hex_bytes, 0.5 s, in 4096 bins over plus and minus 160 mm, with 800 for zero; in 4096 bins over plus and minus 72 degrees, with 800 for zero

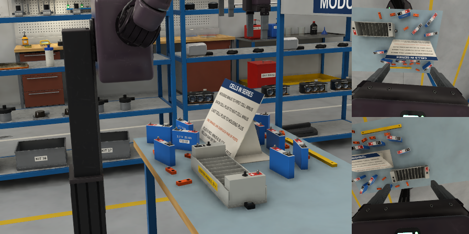R 260 122 1574, 0 100 0, 22 0 -98, 110. L 200 66 1957, 0 100 0, -22 0 98, 110. Base. Camera 638, -1 24 97, 100 3 0

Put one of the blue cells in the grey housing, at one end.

7F77F27FD80080080000080D8148028008008000008E9830750
